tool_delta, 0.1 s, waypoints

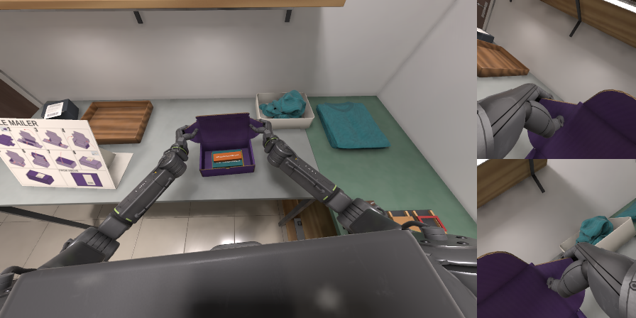R 60 495 491, -78 26 57, 59 0 81, 7, tips 13 30 103, 18 49 104, 3 51 105, -11 48 102, -23 56 92. L -180 496 463, 63 26 73, 75 0 -66, 0, tips 13 -36 101, 18 -46 103, 4 -48 103, -11 -49 103, -23 -53 91. Base. Head -6 57. Camera 662, 0 84 54, 100 0 0

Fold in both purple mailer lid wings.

R501499505481500505493t500507498i499494498m500497499r500500500l500497500 L500501504520500494500t502486494i499509496m500505499r501506498l500504499 B500500500 E501499
